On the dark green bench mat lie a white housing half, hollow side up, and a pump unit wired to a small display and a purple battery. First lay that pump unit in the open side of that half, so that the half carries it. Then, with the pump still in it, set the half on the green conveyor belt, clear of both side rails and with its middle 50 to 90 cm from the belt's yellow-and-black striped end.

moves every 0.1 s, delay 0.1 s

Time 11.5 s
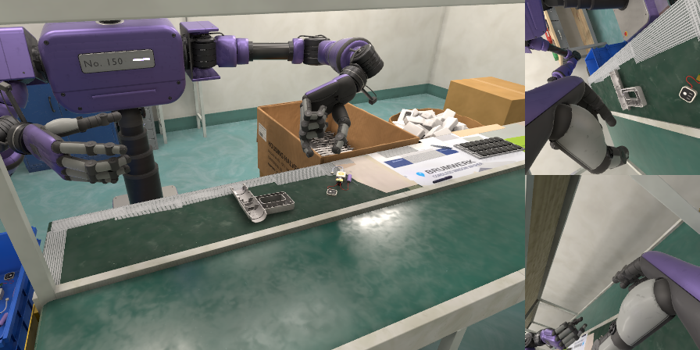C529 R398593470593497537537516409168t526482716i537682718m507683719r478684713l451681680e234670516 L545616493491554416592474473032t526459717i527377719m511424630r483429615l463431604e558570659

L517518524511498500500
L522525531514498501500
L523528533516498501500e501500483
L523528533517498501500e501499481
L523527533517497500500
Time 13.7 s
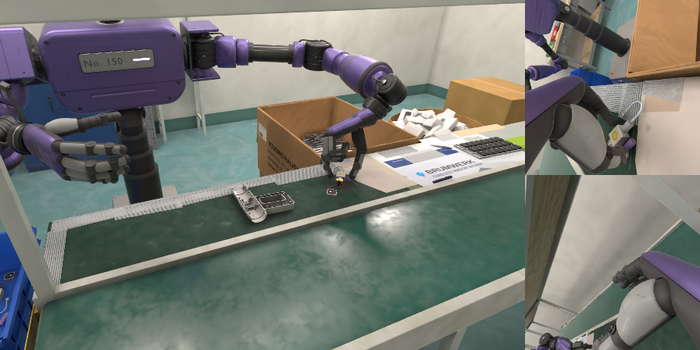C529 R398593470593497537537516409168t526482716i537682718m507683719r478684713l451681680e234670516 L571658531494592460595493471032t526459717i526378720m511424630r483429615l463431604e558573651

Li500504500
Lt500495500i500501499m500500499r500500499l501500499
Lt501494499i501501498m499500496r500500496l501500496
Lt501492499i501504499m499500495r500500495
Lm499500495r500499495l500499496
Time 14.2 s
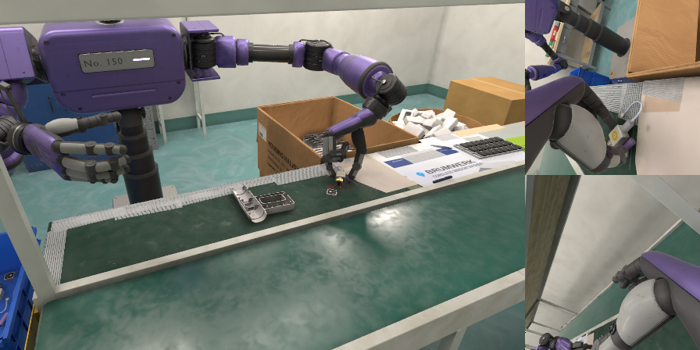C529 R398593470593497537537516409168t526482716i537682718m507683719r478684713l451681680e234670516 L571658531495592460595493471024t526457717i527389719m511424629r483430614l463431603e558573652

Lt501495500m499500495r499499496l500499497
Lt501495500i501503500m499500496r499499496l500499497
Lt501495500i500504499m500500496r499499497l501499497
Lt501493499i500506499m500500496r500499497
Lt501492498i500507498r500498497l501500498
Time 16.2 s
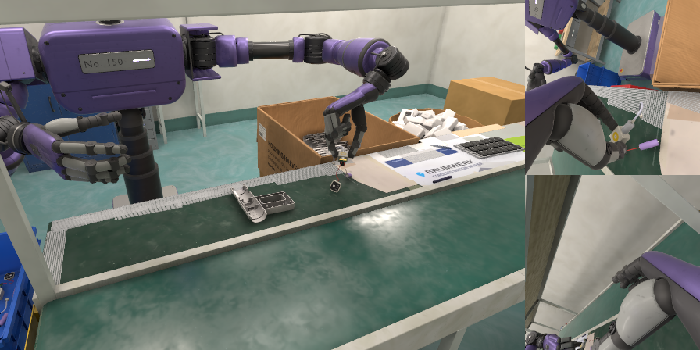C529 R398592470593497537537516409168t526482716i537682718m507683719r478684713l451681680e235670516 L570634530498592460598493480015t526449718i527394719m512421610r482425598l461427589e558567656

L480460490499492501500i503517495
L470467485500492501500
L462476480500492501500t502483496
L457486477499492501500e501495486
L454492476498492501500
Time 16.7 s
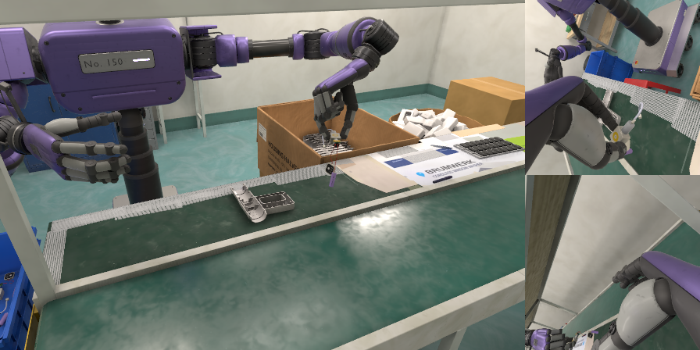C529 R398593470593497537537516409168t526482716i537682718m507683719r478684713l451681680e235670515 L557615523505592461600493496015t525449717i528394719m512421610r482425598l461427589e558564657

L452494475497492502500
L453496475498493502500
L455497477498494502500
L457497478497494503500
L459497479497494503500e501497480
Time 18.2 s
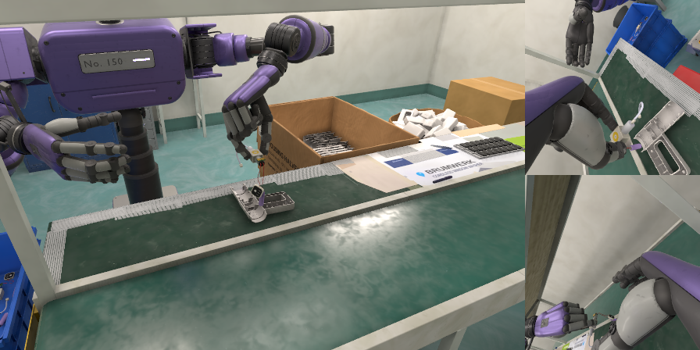C529 R398592470593497537537516409168t526482716i537682718m507683719r478684713l451681680e235670516 L490613485521592467592494540015t525449717i528394719m512421610r482425598l461427589e556554628

L496501499497501502500
L501499502
hold
hold
hold
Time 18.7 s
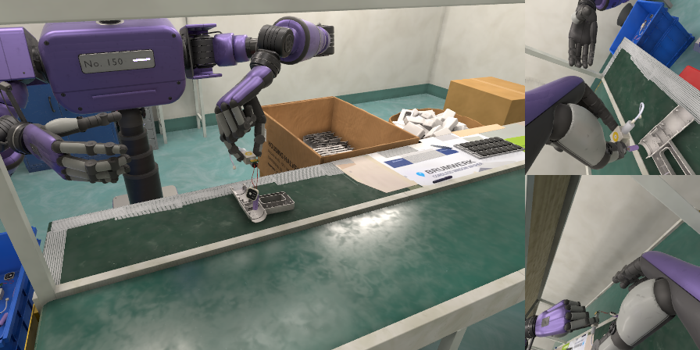C529 R398592470593497537537516409168t526482716i537682718m507683719r478684713l451681680e235670516 L486613483520592465591496540015t525449717i528394719m512421610r482425598l461427589e556555627

L500500501
hold
hold
hold
hold
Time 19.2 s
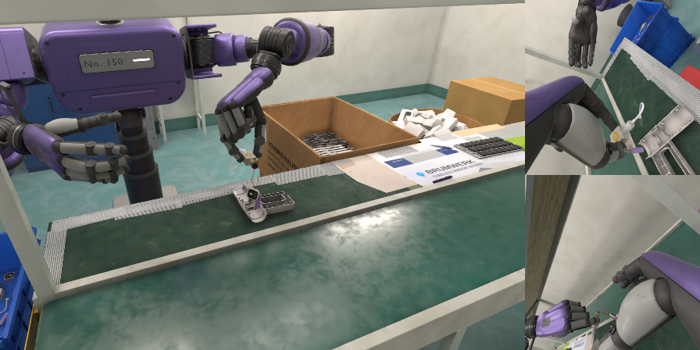C529 R398593470593497537537516409168t526482716i537682718m507683719r478684713l451681680e235670516 L486614483519592465591496540015t525449717i528394719m512421610r482425598l461427589e556555627

hold
hold
hold
hold
hold
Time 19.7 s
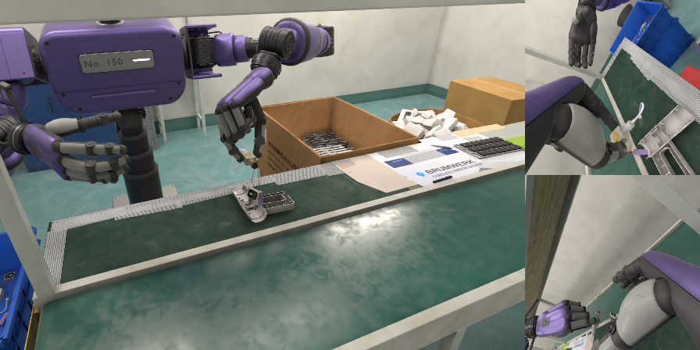C529 R398593470593497537537516409168t526482716i537682718m507683719r478684713l451681680e235670516 L486614483519592465591496540015t525449717i528394719m512421610r482425598l461427589e556555627

hold
hold
hold
hold
Lt501484496
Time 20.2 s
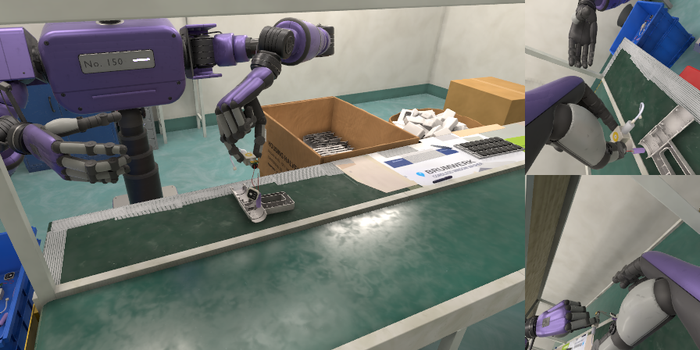C529 R398593470593497537537516409168t526482716i537682718m507683719r478684713l451681680e235670516 L486614483519592465591496540015t525449717i528394719m512421610r482425598l461427589e556555627

hold
hold
hold
hold
hold
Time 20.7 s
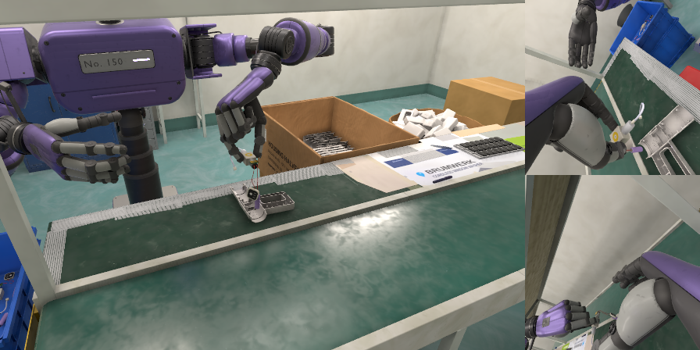C529 R398593470593497537537516409168t526482716i537682718m507683719r478684713l451681680e235670516 L486614483519592465591496540015t525449717i528394719m512421610r482425598l461427589e556555627

hold
hold
hold
hold
hold
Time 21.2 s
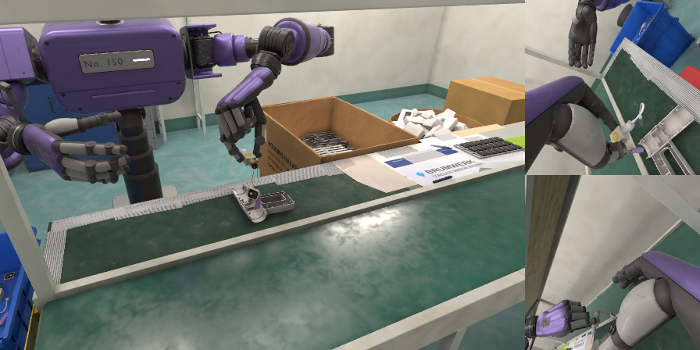C529 R398593470593497537537516409168t526482716i537682718m507683719r478684713l451681680e235670516 L486614483519592465591496540015t525449717i528394719m512421610r482425598l461427589e556555627

hold
hold
hold
hold
hold
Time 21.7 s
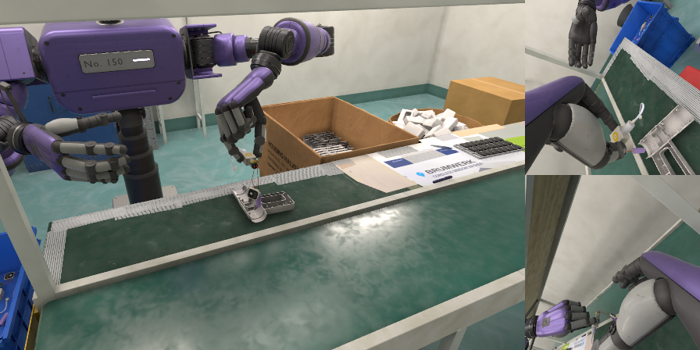C529 R398593470593497537537516409168t526482716i537682718m507683719r478684713l451681680e235670516 L486614483519592465591496540015t525449717i528394719m512421610r482425598l461427589e556555627

hold
hold
hold
hold
hold
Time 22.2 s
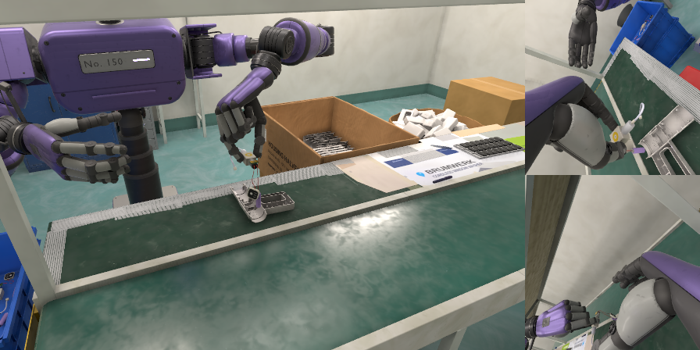C529 R398593470593497537537516409168t526482716i537682718m507683719r478684713l451681680e235670516 L486614483519592465591496540015t525449717i528394719m512421610r482425598l461427589e556555627

hold
hold
hold
hold
hold
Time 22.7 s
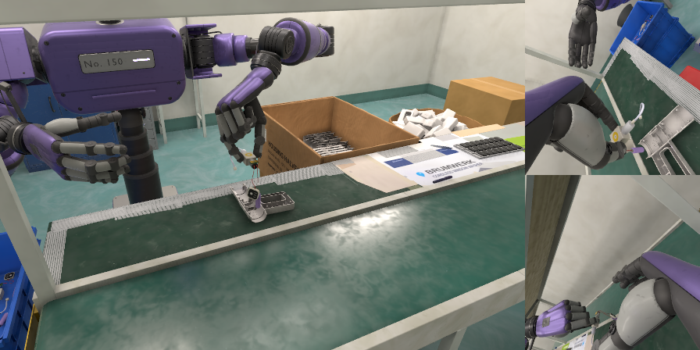C529 R398593470593497537537516409168t526482716i537682718m507683719r478684713l451681680e235670516 L486614483519592465591496540015t525449717i528394719m512421610r482425598l461427589e556555627

hold
hold
hold
hold
hold
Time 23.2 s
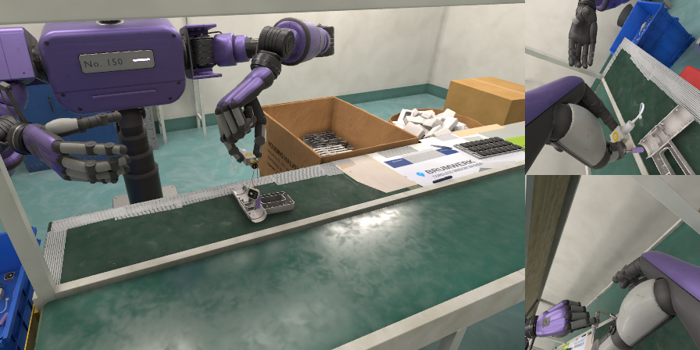C529 R398593470593497537537516409168t526482716i537682718m507683719r478684713l451681680e235670516 L486614483519592465591496540015t525449717i528394719m512421610r482425598l461427589e556555627

hold
hold
hold
L499513503498500499500
L499528504495500498500
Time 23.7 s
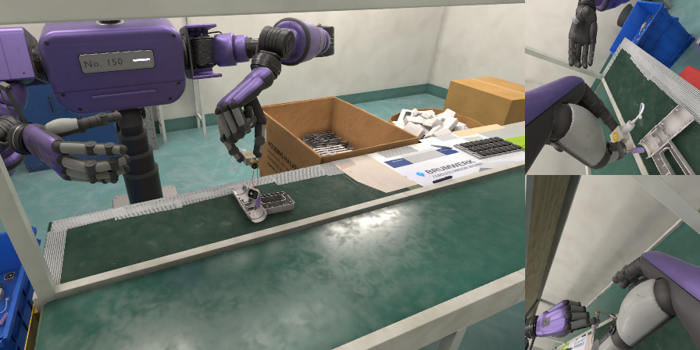C529 R398593470593497537537516409168t526482716i537682718m507683719r478684713l451681680e235670516 L486614483519592465591496540015t525449717i528394719m512421610r482425598l461427589e556555627

L500536505493501498500
L500535504492501499500
L498535505493501499500
L499536505494502499500e501516504
L499534505495502500500
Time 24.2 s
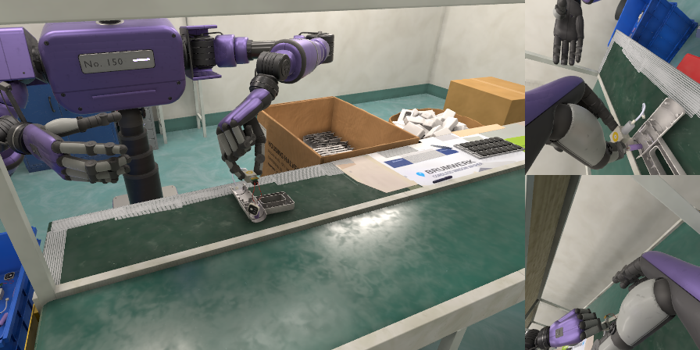C529 R398592470593497537537516409168t526482716i537682718m507683719r478684713l451681680e235670515 L486631484522587456591497540015t525448717i528394719m512421610r482425598l461427589e557564634

L498530505496501500500
L497526505
L497521504
L498514503
L499509503
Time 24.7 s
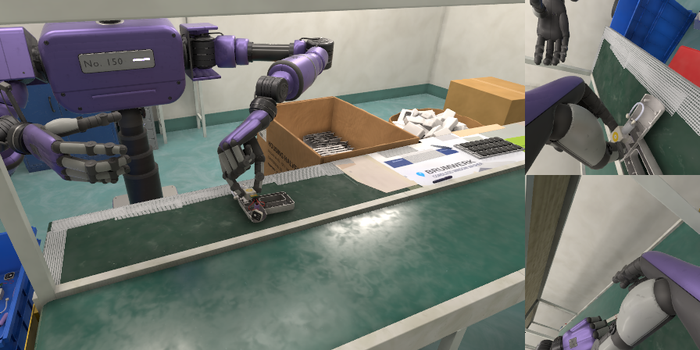C529 R398593470593497537537516409168t526482716i537682718m507683719r478684713l451681680e235670516 L486647485522584451592499539015t525448717i528394719m512421610r482425598l461427589e558570638

L499506502
L498505502t501489498i501512497
L497502504t501493498i500508498
L497500506i501508498
L499499504503500501500
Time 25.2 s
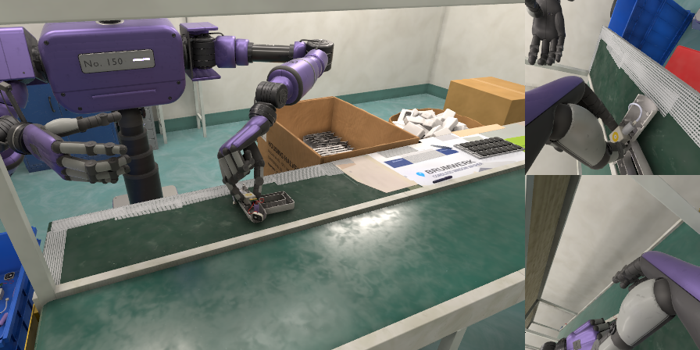C529 R398593470593497537537516409168t526482716i537682718m507683719r478684713l451681680e235670516 L485651486522584451592499539015t524449717i527394720m512421609r482425598l461427589e558571638

L501499500506500503500e498496479
L501499497508500504500t502491498i502510497
L500498497508501503500t502489498i502512497
Lt502487497i502513496
Lt502486497i502514496
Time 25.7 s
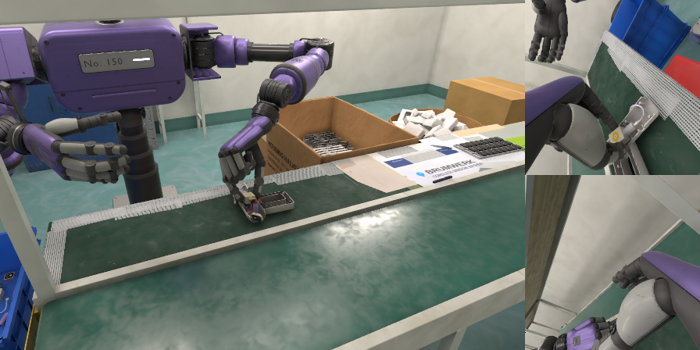C529 R398593470593497537537516409168t526482716i537682718m507683719r478684713l451681680e235670516 L485651487517590459593500538015t525449717i528394719m512421610r482425598l461427589e557569634

L499500502500499500500t502484496i502516495
Lt501489498i501511497
Lt501493499i501507498
Lt501491498i501509497
L500499501t501492498i501508498
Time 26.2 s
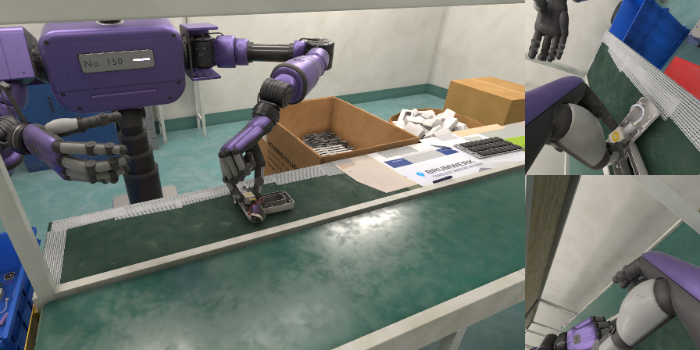C529 R398593470593497537537516409168t526482716i537682718m507683719r478684713l451681680e234670516 L485651487517590460592500538015t525449717i527394719m512421609r482425598l461427589e557569633

hold
hold
hold
hold
hold
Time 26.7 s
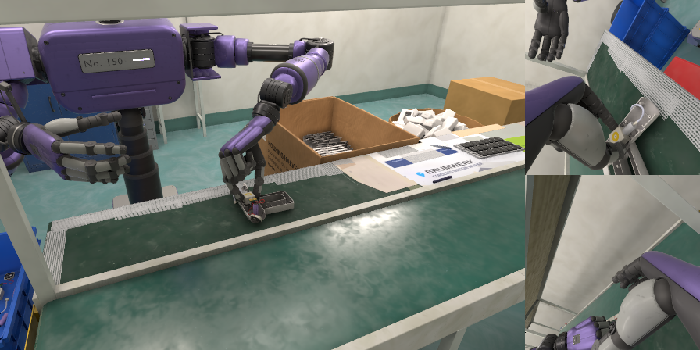C529 R398593470593497537537516409168t526482716i537682718m507683719r478684713l451681680e234670516 L485651487517590460592500538015t525449717i527394720m512421609r482425598l461427589e557569633

hold
hold
Lt501495499i501506498
L499498500t500498500i500502500l500500501
L499497500t500501500i500499500l500500501
Lt500502500i500498500l501500500
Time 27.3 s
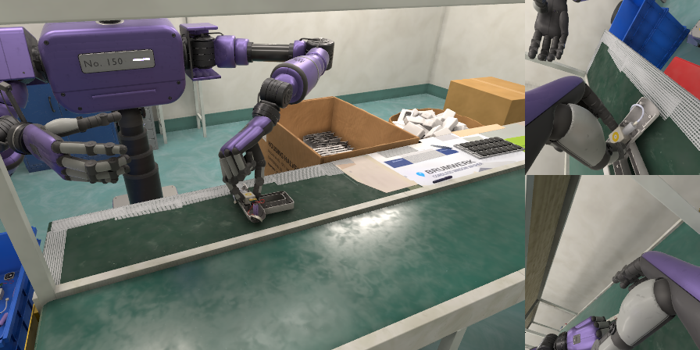C529 R398593470593497537537516409168t526482716i537682718m507683719r478684713l451681680e234670516 L485651486517590460592499538016t525450717i527393720m512421610r482425598l461427589e557569633

L501499499500500501500t500503500i499497500l501500500
L503501497500501503500t500504500i499495500m500500501r500501501
L503503496500501503500t501512500i499485500m500501503r500500505l500501503
L502505496500501502500t501517500i499480500m499502512r500504510l502505506
L501506497t502512500i500484500m499502508r500502506l502504510
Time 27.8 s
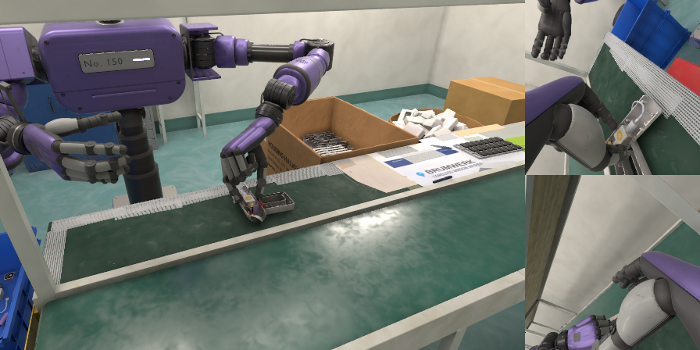C529 R398593470593497537537516409168t526482716i537682718m507683719r478684713l451681680e234670516 L486652485514591460593502537027t525456718i527385720m512422611r483425599l461427590e557570633

L501506497t501505500m499502513r500503509l501501505
L500505498m500500510r501502509l500500503
L500505499r500501508l501500503
L501505499t501499500m500499504l501500503
L501505499r499500501l501500503
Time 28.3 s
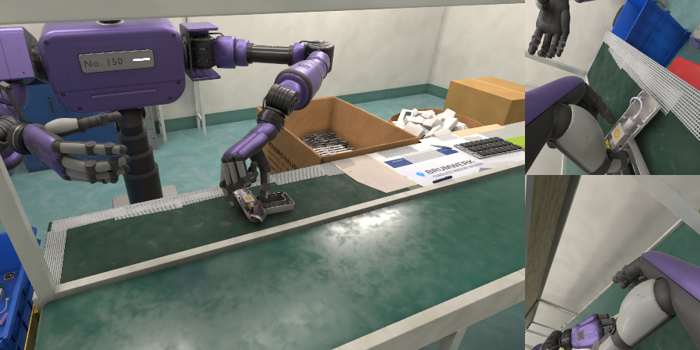C529 R398593470593497537537516409168t526482716i537682718m507683719r478684713l451681680e235670516 L486655483513591460593503537045t526468718i527369720m511424628r483430614l462431599e557571630

L500505499l500500503
L500504499
L500502499l501501502
Ll501501501
L499499501t502500500
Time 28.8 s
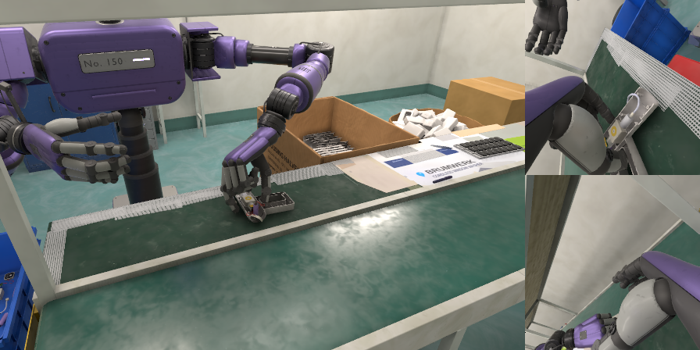C529 R398593470593497537537516409168t526482716i537682718m507683719r478684713l451681680e235670516 L487658482513591460593503537044t526467718i527369720m511424630r482430616l462431604e557573629

hold
hold
hold
L499499502
L499498502
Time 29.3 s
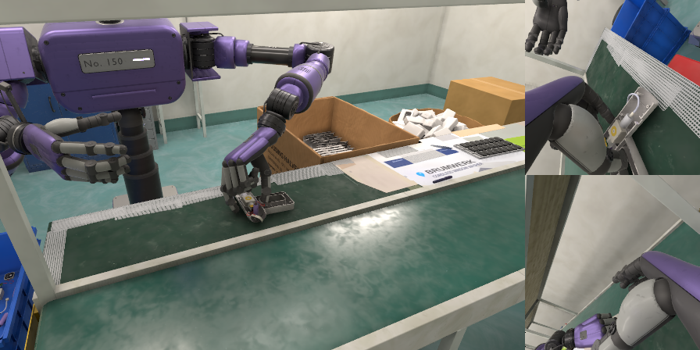C529 R398593470593497537537516409168t526482716i537682718m507683719r478684713l451681680e234670516 L487658482513591460593503537045t527467718i527369720m511424630r482430616l463432604e557573629

hold
hold
hold
Lt500489500i500509499
Lt499486500i499513500
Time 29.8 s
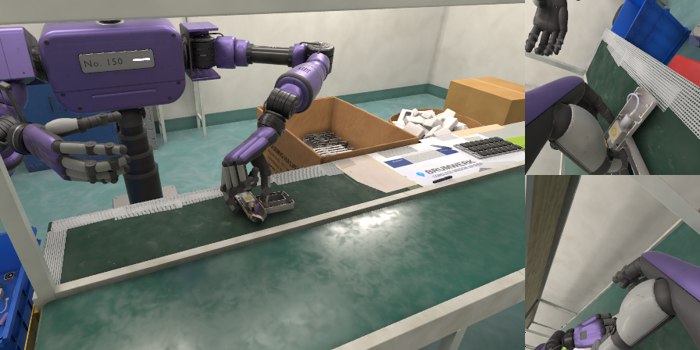C529 R398593470593497537537516409168t526482716i537682718m507683719r478684713l451681680e234670516 L487658482513591460593503537044t527467718i527369720m511424630r482430616l463432604e557573630

Lt499486500i499512500
Lt500499500i500501500
Lt501491498i502509498m500500498r500500497l500500498
Lt502481495i503519495m500501494r500500495l501499495
Lt502472493i503526493r500500495
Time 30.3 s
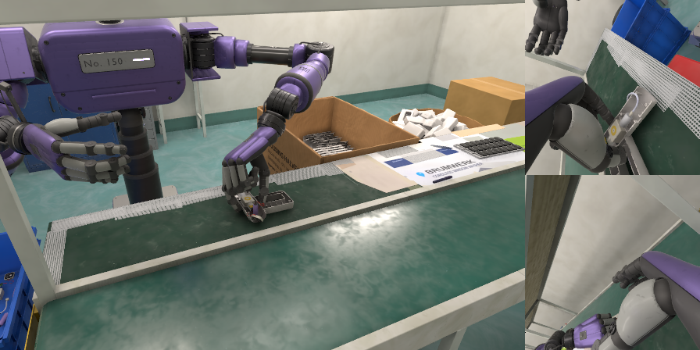C529 R398593470593497537537516409168t526482716i537682718m507683719r478684713l451681680e234670516 L487658482513591460593503537030t527457718i527378720m511424629r482430614l463432603e557573630

Lm500500494r500500495l502499496
Lt502472493i503528493m500500494r500499495l501499496
Lm500500494r500499495l501499496
Lm500500495r500499495l500499496
Lm500500495r500499495l500499496
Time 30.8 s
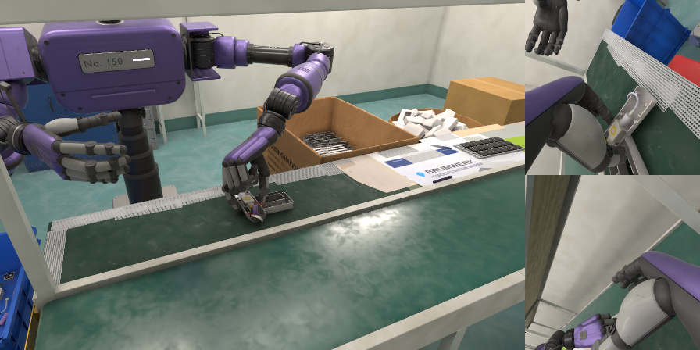C529 R398593470593497537537516409168t526482716i537682718m507683719r478684713l451681680e234670516 L487658482513591460593503537029t526456717i527379719m511425618r483429606l463430595e557573630

Lm500500495r500499495l500499496
L499494501m500499495r500499496l500499496
L499485500m500498497r499498497l500499497
L500476498
L501471494m500498498r499498498l500499499
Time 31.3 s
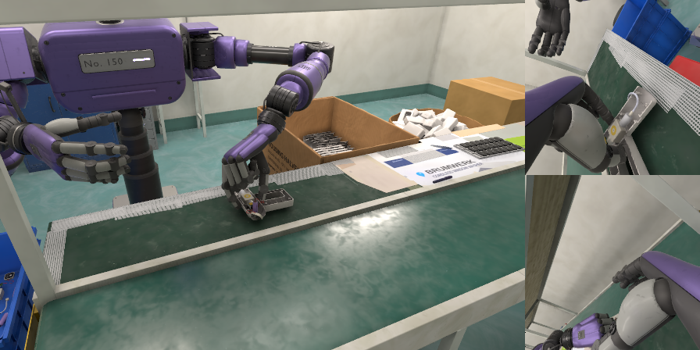C529 R398593470593497537537516409168t526482716i537682718m507683719r478684713l451681680e235670516 L487654482513591460593503537029t527456717i526379719m511423611r483428599l462428590e557572630

L502469491r500497498e497491481
L503467489e497490480
L503465485e496491476
L505466480e495493472
L507470471e492493463
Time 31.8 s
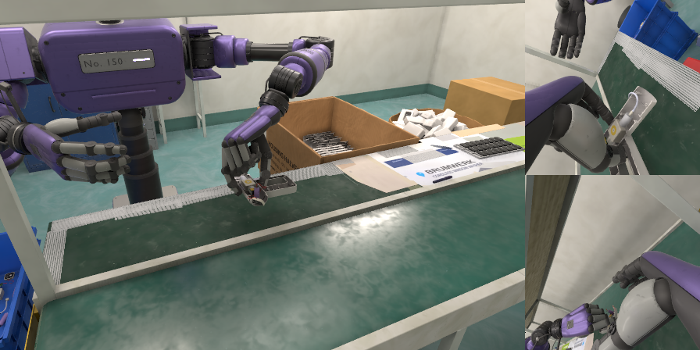C529 R398593470593497537537516409168t526482716i537682718m507683719r478684713l451681680e235670516 L488637475513591460593503537030t527456717i526379719m511421609r483425598l461427589e556566626

L509478464e490496458
L510485458e487499452
L511493456e486504453
L511497455e484506453
L512498455e482506453
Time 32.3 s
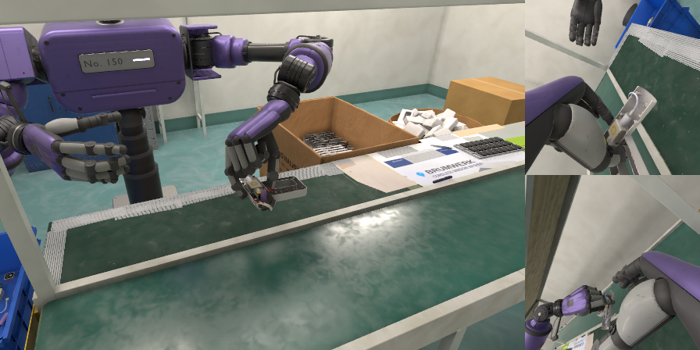C529 R398593470593497537537516409168t526481716i537682718m507683719r478684713l451681680e235670516 L494628453512592462593503536030t527456717i526379719m511421609r483425598l461427589e551563608

L512497455e480505454
L511499457
L511502458
L510503460
L510502463
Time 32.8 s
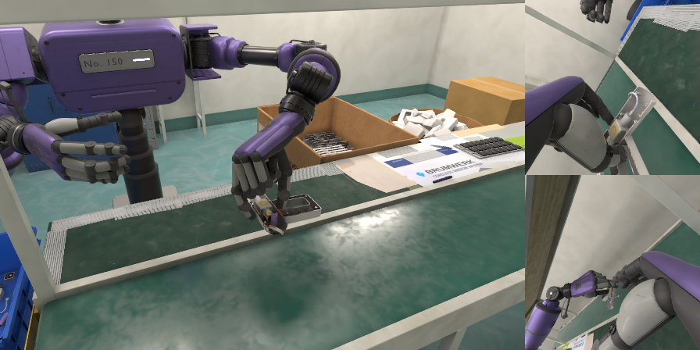C529 R398593470593497537537516408168t526482716i537682718m507683719r478684713l451681680e235670516 L500628429511592462593504536030t527456717i526379719m511421609r483425598l461427589e541564585

L509502466
L508503470
L507504472
L505502480
L502500492
